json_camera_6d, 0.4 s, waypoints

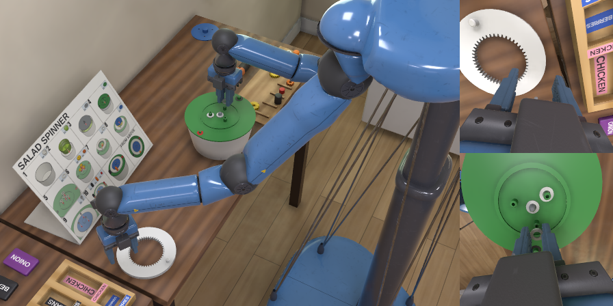R -14 -166 1911, 0 67 74, -86 -37 34, 20. L -287 266 1652, -1 67 74, -86 37 -34, 56. Base. Camera 1458, 0 -67 -74
{"right": {"position": [-0.014, -0.166, 1.911], "rotation": [-0.504, 0.643, -0.577, -0.864, -0.374, 0.337], "gripper": 0.020}, "left": {"position": [-0.287, 0.266, 1.652], "rotation": [0.509, 0.641, -0.574, -0.861, 0.375, -0.345], "gripper": 0.056}, "base": [0.000, 0.000, 0.000]}

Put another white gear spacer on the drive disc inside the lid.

{"right": {"position": [-0.017, -0.158, 1.914], "rotation": [-0.497, 0.640, -0.586, -0.868, -0.369, 0.333], "gripper": 0.000}, "left": {"position": [-0.287, 0.265, 1.651], "rotation": [0.509, 0.641, -0.574, -0.861, 0.375, -0.345], "gripper": 0.056}, "base": [0.000, 0.000, 0.000]}
